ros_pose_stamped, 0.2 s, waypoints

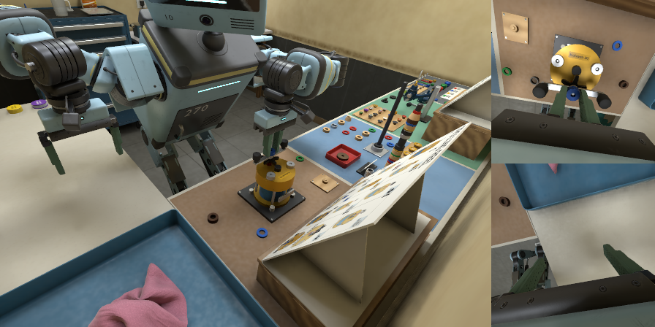R 295 -439 210, 0 0 -100, 0 -100 0, 110. L 467 -36 164, 0 0 -100, -3 -100 0, 24. Base. Camera 862 -513 577, -57 55 -61, 66 75 6
right_pose: {position: {x: 0.2948, y: -0.4394, z: 0.2100}, orientation: {x: -1.000, y: 0.000, z: 0.000, w: 0.000}}
right_gripper: {position: 0.1100}
left_pose: {position: {x: 0.4674, y: -0.0360, z: 0.1637}, orientation: {x: 1.000, y: -0.015, z: -0.001, w: 0.000}}
left_gripper: {position: 0.0236}
base: {forward: 0.0000, left: 0.0000, turn_left: 0.000}

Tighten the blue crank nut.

right_pose: {position: {x: 0.2946, y: -0.4391, z: 0.2103}, orientation: {x: -1.000, y: 0.000, z: 0.000, w: 0.000}}
left_pose: {position: {x: 0.4666, y: -0.0352, z: 0.1638}, orientation: {x: 0.968, y: -0.252, z: -0.002, w: 0.000}}
left_gripper: {position: 0.0143}
base: {forward: 0.0000, left: 0.0002, turn_left: 0.000}
